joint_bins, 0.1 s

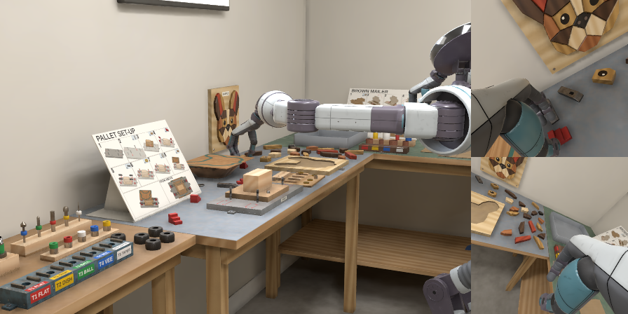R joints -28 97 88 135 81 -83 53, 569 -333 224, -1 0 -100, 100 -1 -1, 14, tips 22 34 153, 23 82 155, 8 55 93. L joints 127 40 -92 71 57 -72 67, 995 337 58, 0 0 -100, -86 -51 0, 34, tips 22 -31 153, 33 -86 155, 9 -85 154. Torso joints 293. Base. Camera -1091 2110 555, 76 -63 -18, -64 -77 -1

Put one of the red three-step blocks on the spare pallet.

128 128 128 128 128 128 128 30 128 128 128 128 128 128 128 128 128 129 128 123 129 129 131 130 80 128 128 128 128 128 128 128 128 128 127 128 128 128
